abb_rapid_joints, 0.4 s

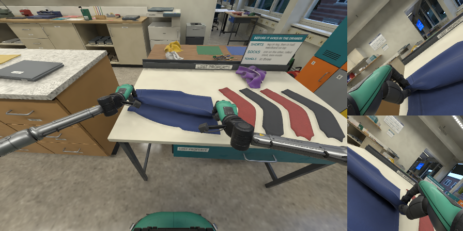R joints 75 65 -91 129 -7 -69 95, 547 -192 847, 54 -4 -84, 84 -7 54, 0, tips 17 35 125, 21 49 125, 8 50 126, -12 47 122, -28 49 109. L joints 68 54 -74 96 2 -38 78, 687 216 834, 54 -4 -84, -84 6 -54, 1, tips 16 -35 125, 22 -51 126, 6 -50 126, -13 -47 122, -28 -49 109. Torso joints 187. Base. Head 0 35. Camera 172 0 1232, 68 0 -73, 0 -100 0
T_ROB_R: MoveAbsJ [75.5,64.8,-91.0,128.9,-6.8,-68.6,94.9], vmax, fine, tool0;
T_ROB_R: g_MoveTo 0.0;
T_ROB_R: Set_thumb [17.0,34.9,124.7];
T_ROB_R: Set_index [21.4,48.9,125.2];
T_ROB_R: Set_middle [8.3,50.0,125.8];
T_ROB_R: Set_ring [-12.4,46.8,122.0];
T_ROB_R: Set_little [-27.8,48.7,109.4];
T_ROB_L: MoveAbsJ [68.3,53.6,-73.7,96.3,1.7,-37.6,77.7], vmax, fine, tool0;
T_ROB_L: g_MoveTo 0.8;
T_ROB_L: Set_thumb [15.9,-34.7,124.7];
T_ROB_L: Set_index [21.6,-50.8,125.8];
T_ROB_L: Set_middle [6.2,-50.1,126.2];
T_ROB_L: Set_ring [-12.5,-47.3,122.2];
T_ROB_L: Set_little [-27.7,-48.8,109.4];
Set_torso [187.3];
Set_base [0.0,0.0,0.0];
Set_head [0.0,35.5];

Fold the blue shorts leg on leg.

T_ROB_R: MoveAbsJ [72.4,64.5,-94.2,129.3,-14.7,-70.4,99.1], vmax, fine, tool0;
T_ROB_R: Set_thumb [20.1,74.1,104.7];
T_ROB_R: Set_index [18.2,27.1,113.9];
T_ROB_R: Set_middle [5.2,38.7,119.5];
T_ROB_R: Set_ring [-12.4,46.7,122.0];
T_ROB_R: Set_little [-27.7,48.7,109.4];
T_ROB_L: MoveAbsJ [65.0,54.1,-72.5,97.2,-3.7,-37.1,81.6], vmax, fine, tool0;
T_ROB_L: g_MoveTo 0.0;
T_ROB_L: Set_thumb [20.3,-74.5,104.0];
T_ROB_L: Set_index [18.2,-26.7,114.1];
T_ROB_L: Set_middle [4.8,-38.3,119.4];
T_ROB_L: Set_ring [-12.4,-47.8,121.9];
T_ROB_L: Set_little [-27.5,-48.4,109.3];
Set_base [-0.2,0.0,0.0];
